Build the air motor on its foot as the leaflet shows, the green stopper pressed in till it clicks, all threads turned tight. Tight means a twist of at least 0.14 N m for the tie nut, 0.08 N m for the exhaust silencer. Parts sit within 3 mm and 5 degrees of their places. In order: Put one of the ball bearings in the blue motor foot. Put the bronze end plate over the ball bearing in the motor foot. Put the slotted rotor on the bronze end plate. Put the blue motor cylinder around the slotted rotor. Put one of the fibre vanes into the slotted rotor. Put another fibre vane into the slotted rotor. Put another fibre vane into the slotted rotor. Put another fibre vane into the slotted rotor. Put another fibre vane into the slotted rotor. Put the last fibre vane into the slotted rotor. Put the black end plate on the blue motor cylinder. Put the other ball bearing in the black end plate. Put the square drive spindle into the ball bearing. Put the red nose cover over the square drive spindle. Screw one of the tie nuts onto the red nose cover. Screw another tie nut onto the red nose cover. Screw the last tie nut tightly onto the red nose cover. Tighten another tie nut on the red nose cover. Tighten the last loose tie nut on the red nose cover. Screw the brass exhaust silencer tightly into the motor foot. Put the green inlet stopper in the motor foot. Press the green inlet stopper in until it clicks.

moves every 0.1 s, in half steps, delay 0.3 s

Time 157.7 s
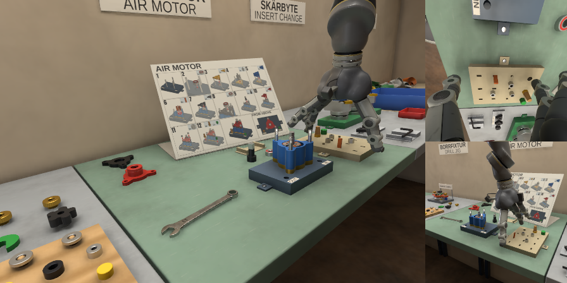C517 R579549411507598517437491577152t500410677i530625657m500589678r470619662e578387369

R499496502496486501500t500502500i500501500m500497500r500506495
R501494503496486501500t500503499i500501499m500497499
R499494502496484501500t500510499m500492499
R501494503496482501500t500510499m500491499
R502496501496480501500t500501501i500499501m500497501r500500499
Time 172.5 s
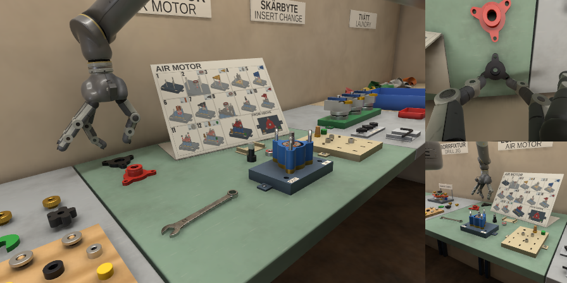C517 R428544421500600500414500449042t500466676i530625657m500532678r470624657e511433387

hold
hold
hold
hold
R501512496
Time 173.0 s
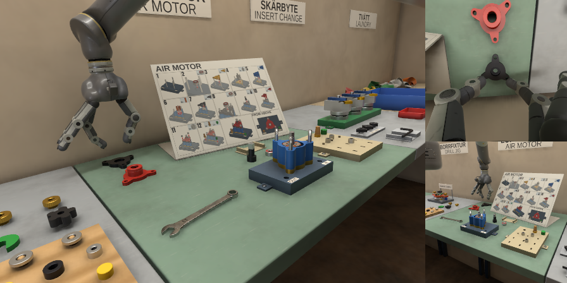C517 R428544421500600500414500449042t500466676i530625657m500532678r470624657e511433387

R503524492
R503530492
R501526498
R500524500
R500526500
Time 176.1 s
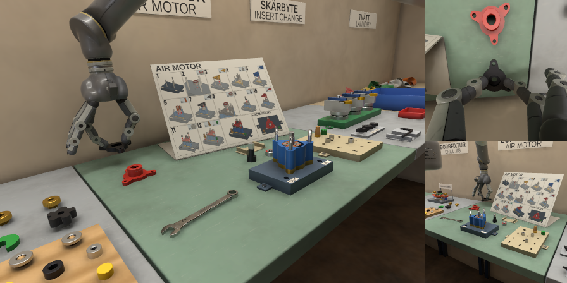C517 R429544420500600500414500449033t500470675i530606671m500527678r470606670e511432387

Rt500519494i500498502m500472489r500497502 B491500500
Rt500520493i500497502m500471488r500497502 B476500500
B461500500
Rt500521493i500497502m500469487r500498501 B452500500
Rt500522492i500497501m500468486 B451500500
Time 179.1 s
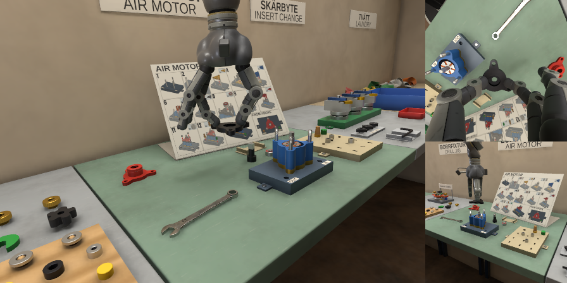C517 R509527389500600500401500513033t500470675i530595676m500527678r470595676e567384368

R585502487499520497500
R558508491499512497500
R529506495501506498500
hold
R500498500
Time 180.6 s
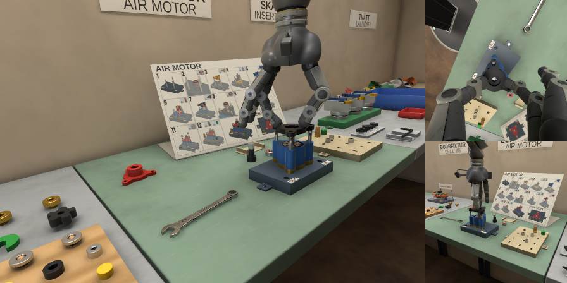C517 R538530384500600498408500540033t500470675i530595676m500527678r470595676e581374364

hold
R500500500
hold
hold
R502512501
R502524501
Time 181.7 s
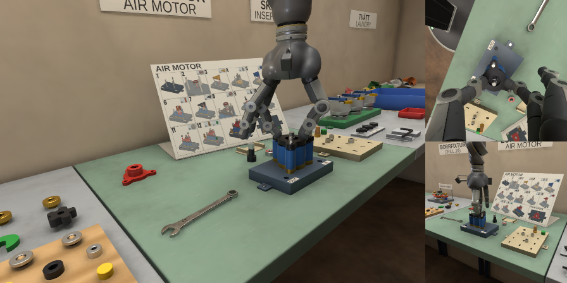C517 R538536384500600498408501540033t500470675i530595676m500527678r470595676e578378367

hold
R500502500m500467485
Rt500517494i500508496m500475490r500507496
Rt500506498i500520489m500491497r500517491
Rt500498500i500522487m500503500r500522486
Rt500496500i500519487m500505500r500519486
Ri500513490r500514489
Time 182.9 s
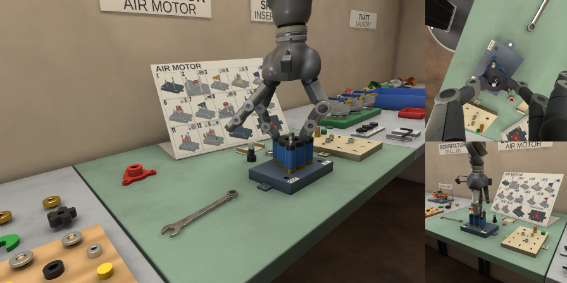C517 R538536384500600498408501540041t500467676i530624657m500532678r470624657e577378367

hold
hold
hold
Rt500492503m500508503
Rt500472506m500527505
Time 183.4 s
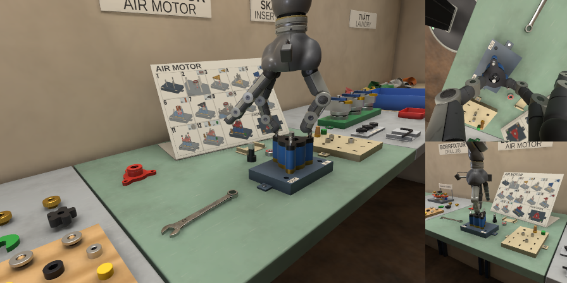C517 R538532384500600498408500540041t500466676i530624658m500531678r470624657e579375365

Rt500454503m500546502
Rt500451497m500548497
Rm500533494
Rt500481495m500515496
Rt500492497
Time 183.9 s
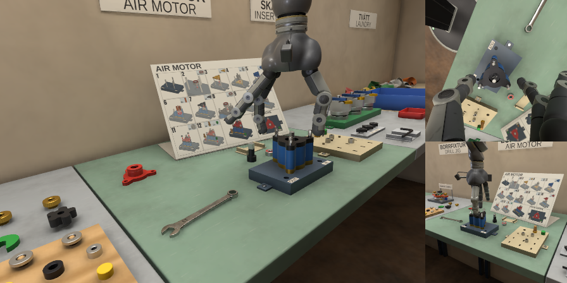C517 R538532384500600498408500540110t500434682i530624658m500567683r470624657e579375365

Rt500496498
R501498503t500502499m500496500
R499492508500506500500t500502501i500500499m500495502r500499501
R499484515500514500500t500509503i500497503m500484504r500495505
R498484523500518500500t500503499i500501499m500497499r500501500e513496500
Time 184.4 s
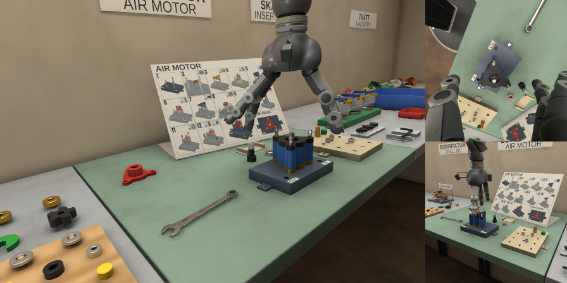C517 R538532384500600498408500540152t500409677i530624658m500590678r470624657e579375365

R497488527500520500500t500506498m500497497e511502504
R499492527500522500500t500507498m500498497e507504505
R497494527500522500500t500503500i500499500m500494501r500500499
R497496527500522500500t500499500i500501499m500498500r500501499
R499498527501524498500t500506499m500492499r500502498
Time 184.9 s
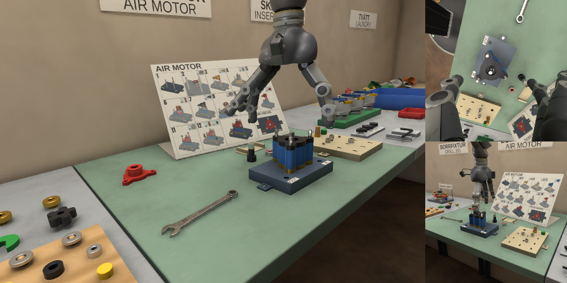C517 R538529389499600498415501553139t500417677i530624658m500579679r470623658e582375365

R498498529501526498500t500510499m500491499
R496500528502526501500t500510499m500490499
R499502527502526501500t500508500m500495500
R499504527500526500500t500507500m500492500
R499506527500528500500t500507500m500494500
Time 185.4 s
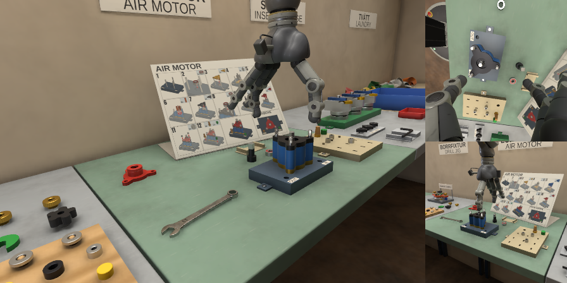C517 R537528397500600498430501571119t500426676i530625657m500568678r470621660e581376366

R496506528500528500500t500508500m500492500
R497508527500528500500t500508500
R498510525500528500500t500508500m500491500
R498512525503528499500t500508500m500495500
R500514525503530499500t500508500m500492500
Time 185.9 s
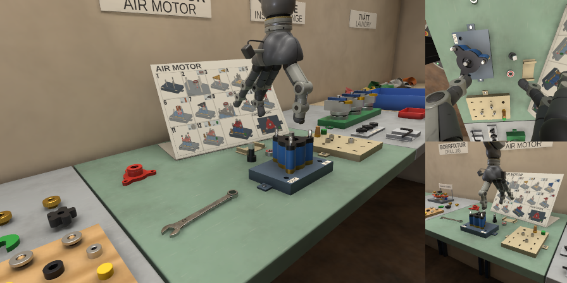C517 R537529405499600498451501587098t500436676i530625657m500558678r470621660e580379368

R498516523500530500500t500508500m500490493
R499518521500530500500t500508499m500492494
R499518521502528501500t500510492m500494492
R498520518502528501500t500512487m500492487
R498522518502528501500t500512484m500495493
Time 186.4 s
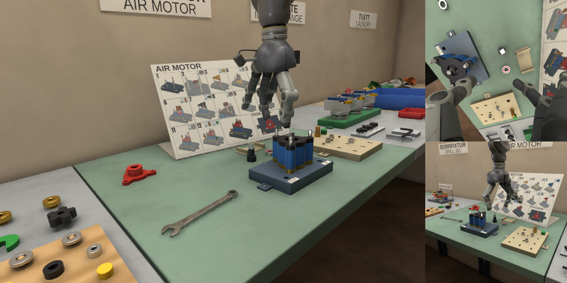C517 R536533411500600499478501598073t500447676i530625657m500544674r470621660e576383371

R499524515500528500500t500511488m500493493e492522512
R500524513500526500500e492522512
R500526513500528500500t500504497m500492497e486520510
R498534512502532501500t500503500e480526510
R498544512503538499500t500503501m500495500e476534513
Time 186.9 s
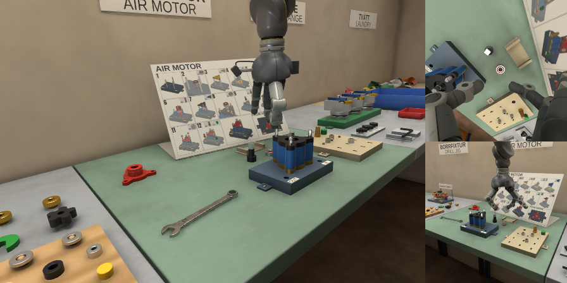C517 R536540416499600499506501600045t500465659i530625657m500534661r470621660e573388374

R499556510500542500500t500504501m500495500e473544516
R500560506500542500500t500504501e472544514
R501540504502526501500t500505500i500499501m500498499r500503497
R500512500502508501500t500508498i500494505m500492496r500500499
Rt500499500i500499500m500498500r500503497
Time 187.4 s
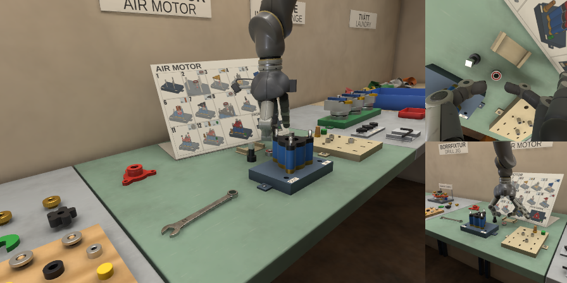C517 R536552419500600499540501592031t500471657i530625657m500525660r470621660e567397377

Rt500504498i500497503m500490497r500502498
Rt500498501i500503497m500503502r500503497
Rt500499501m500504502r500503497
R500500500r500503497
R500510500i500503497
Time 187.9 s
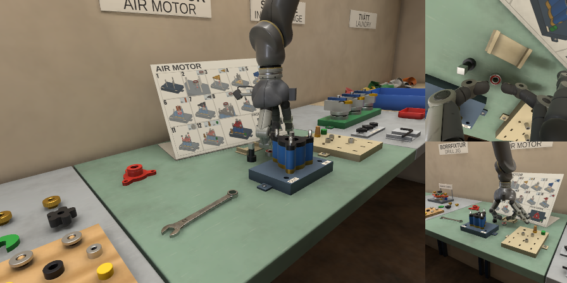C517 R536555420499600500547500588018t500476656i530623659m500518657r470618662e565401378

R499520502i500503497r500505496
R499522502i500503497
R500520500i500503497r500506495
R501512498i500503497r500505496
Ri500503497r500504496
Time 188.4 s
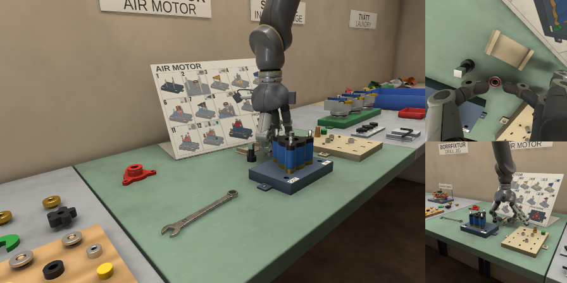C517 R535558420499600500547500588025t500474658i530619662m500523660r470618663e564403379

hold
Rt500504500i500508493m500496500
Rt500510500i500509492m500495500
Rt500505500m500495500
Rt500499500m500499500
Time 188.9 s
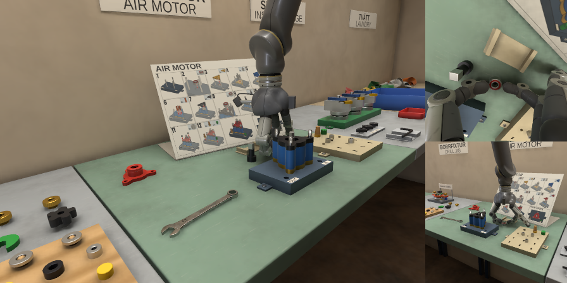C517 R536560420499600500547500588025t500474658i530616665m500523660r470624657e564405380

Rt500503497i500503497m500490495r500497503
Rt500509494i500499500m500482490r500493506
Rt500514492i500496503m500477486r500493506
Ri500495504r500492506
Rt500515491i500496503m500476486r500492506
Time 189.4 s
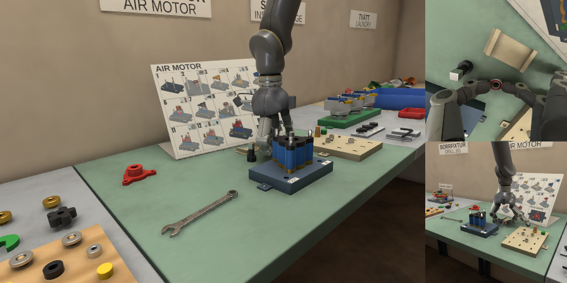C517 R536560420499600500547500588019t500477658i530619662m500520660r470623658e564405380

Ri500497502r500492506
Rr500492505
R500498500i500499501r500492505
R500488500r500492505
R498478499r500492505
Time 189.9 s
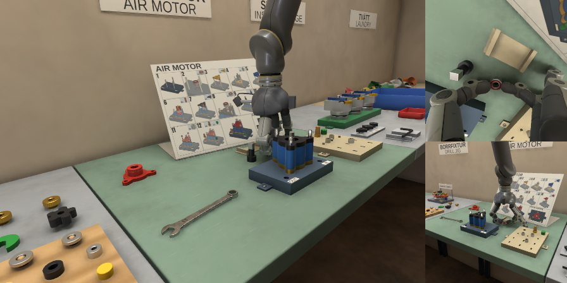C517 R536560420499600500547500588019t500477659i530609670m500520660r470611668e564405380

R500472500
R503468497500502500500
R512460489500508500500
R523452476498512499500
R535444453498518499500
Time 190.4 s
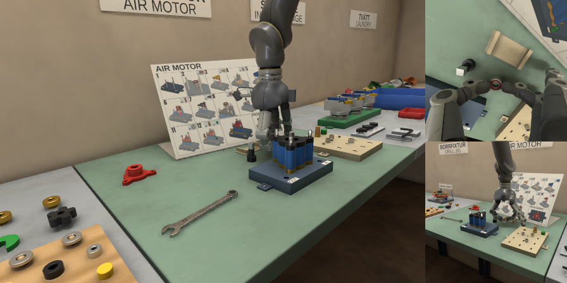C517 R536555420499600500547500588019t500477659i530608670m500519660r470600674e564401378

R542440434500526500500
R531442418500530500500
R516448410498530499500
R496458408498528499500
R482468413498524499500
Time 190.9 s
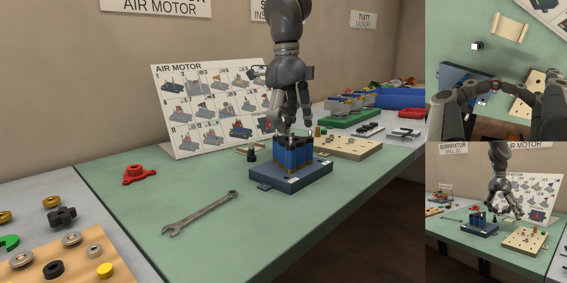C517 R544540408499600501562500579019t500477659i530608670m500519660r470599675e568386370

R475484432498518499500
R475498455498510499500
R486504480498504499500
R495502496500502500500
hold
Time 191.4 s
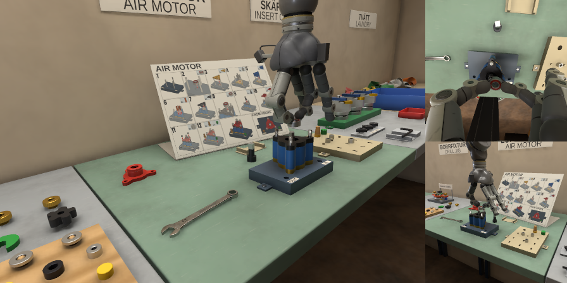C517 R541532386499600500578500563019t500477659i530608670m500519660r470599675e564372355

Rt500516490m500477487
hold
hold
R502502501497500501500
R502508501496498505500
R502510501497498508500
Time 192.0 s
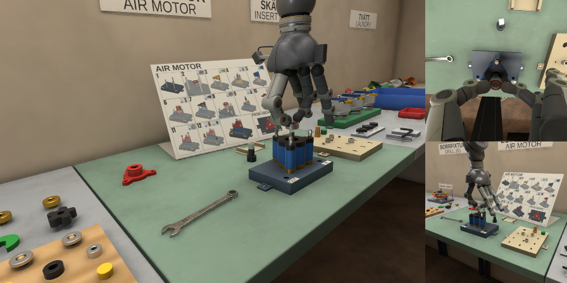C517 R540532384499600500578500562019t500477659i530608670m500519660r470599675e562372353

R502510501498500506500
R500510500
R498512499
R500512500
R500510500
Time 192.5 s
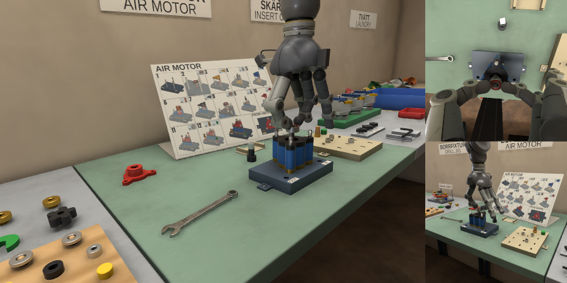C517 R540535385495600498578505562019t500477659i530608670m500519660r470599675e566373357

R500510500
R500512500
R500512500
R500510500
R501510498
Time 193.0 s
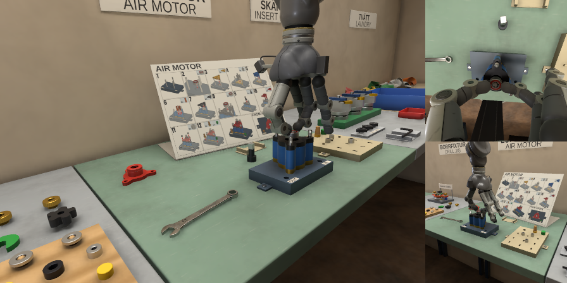C517 R540538385495600498578505562019t500477659i530608670m500519660r470599675e565376359

R501510498
R500508500
R500500500
hold
hold
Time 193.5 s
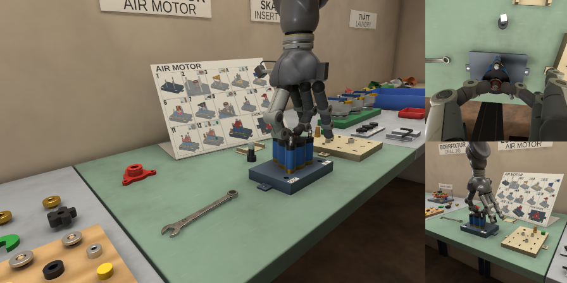C517 R540540384495600498578505562018t500478658i530608670m500519660r470599675e564378361

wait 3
R500506500t500519488m500474485
R500512500t500522485m500469481
R500518500m500468480
R500524500t500522486m500467478
R502524501
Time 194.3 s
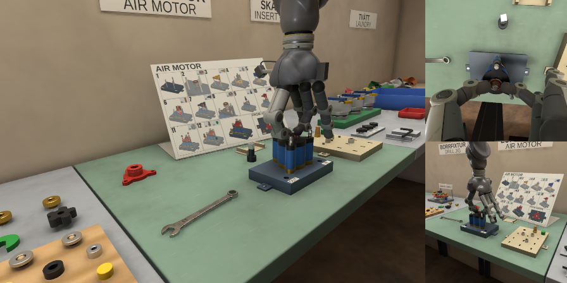C517 R540540384495600498578505562018t500478658i530608670m500519660r470599675e564378361

hold
hold
R500510500
R500502500t500517491m500474486
R500502500t500506497m500490496
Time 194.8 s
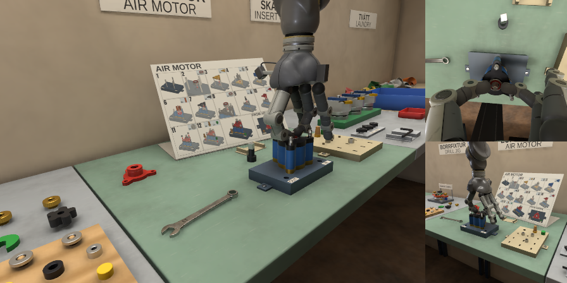C517 R540541385495600498578505563018t500478658i530608670m500519659r470599675e563378362

Rt500499500m500501500
Rt500498499m500502500
Rt500497499m500503500
hold
R500496500
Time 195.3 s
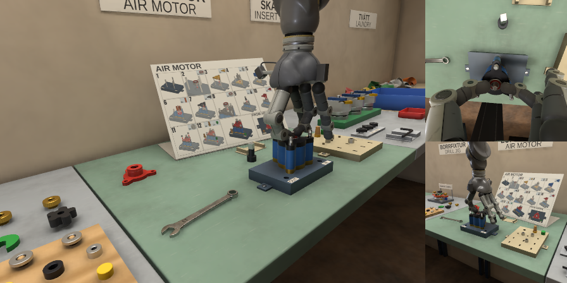C517 R540541385495600498578505562018t500477658i530608670m500519659r470599675e563378361

R499484502
R492472510501502498500i500505496m500502500r500508495
R476480532501506496500i500509494m500502501r500514491
R459496556503510492500i500510493r500515490
R450514571503514491500t500500501i500511491r500515489
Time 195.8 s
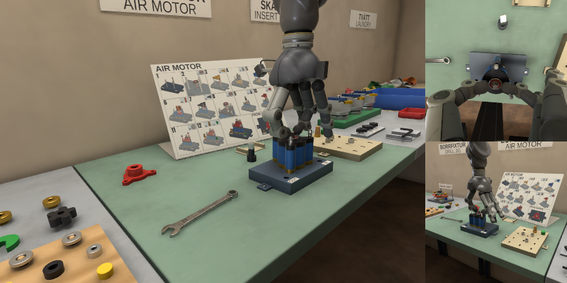C517 R540539385495600498578505562023t500474657i530608670m500521659r470600675e564377360

R446522576505516491500i500508493r500512491
R452526570505514491500i500505496r500508493
R457530561505512493500i500505496r500504496
R469530546503510497500i500504496
R481526529502506501500r500503497
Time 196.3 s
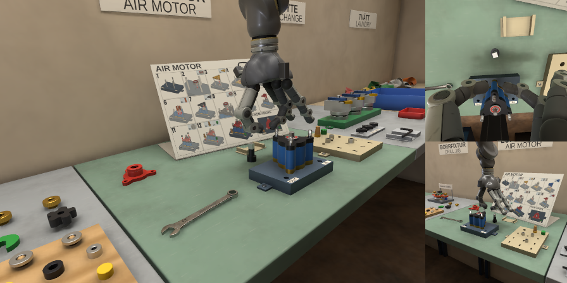C517 R528540402503600501585497552025t500474658i530620661m500523660r470622659e552383359

R493516513i500503497r500503497
Ri500503497r500503497
R500500500502500501500r500503497
Rr500503497
Rr500503497
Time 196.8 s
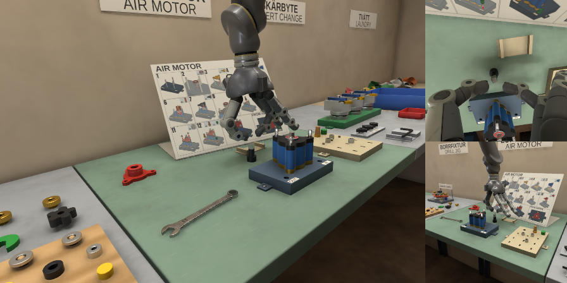C517 R522547411505600502588495547025t500474658i530622660m500523660r470619662e544394363

Ri500503497
R501502498r500505496
R499516497r500506495e501510509
R498530499i500503497
R500538500500498500500r500505496
R500538500i500503497
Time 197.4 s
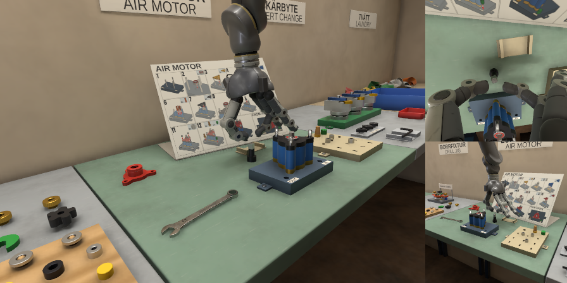C517 R522547411505600502588495547025t500474658i530620661m500523660r470617664e544394362

R501532498i500506495r500505496
R500524500r500505496
R500514500i500505496
Ri500503497
hold
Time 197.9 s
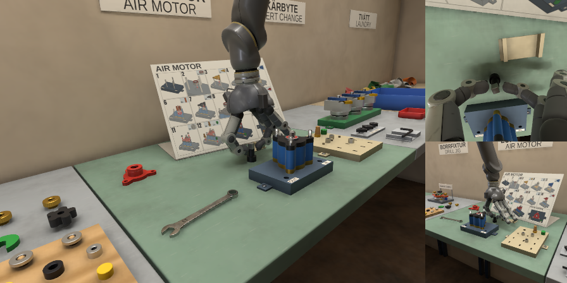C517 R522556410505600502588495548025t500474658i530620661m500523660r470622659e543401366

Rt500505500m500496500
Rm500495500
Rt500505500m500495500
Rt500504500m500495500
Rt500503500m500495500
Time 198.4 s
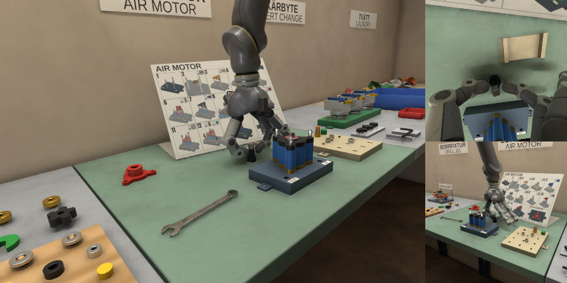C517 R522558410505600502588495548021t500476658i530625657m500521660r470623659e542403366

Rt500499499m500495500
Rt500502498i500498502m500495497r500500499
Rt500506496i500493506m500489494r500497503
Rt500511494i500493506m500485491r500494505
Rt500510495i500492506m500486492r500493506
Rt500511495i500492506m500485492r500492506
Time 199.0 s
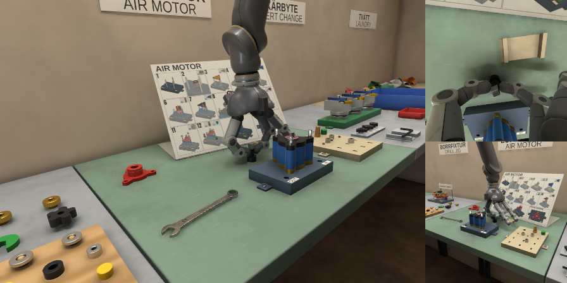C517 R522558410505600502588495548013t500479658i530625657m500515660r470622659e542402366

Ri500492506r500493505
Ri500492505r500496503
R500496500i500492505m500484491r500499501
R500484500i500492505
R503468499500502500500i500492505
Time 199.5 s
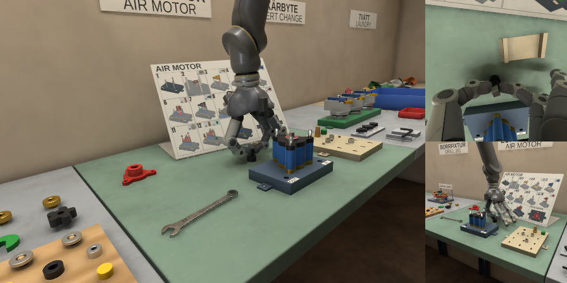C517 R522558410505600502588495548010t500481657i530613667m500514659r470609669e542403366

R511446498500504500500i500493504
R525428494500508500500
R543420485500512500500
R558420474498514499500
R565430455498516499500
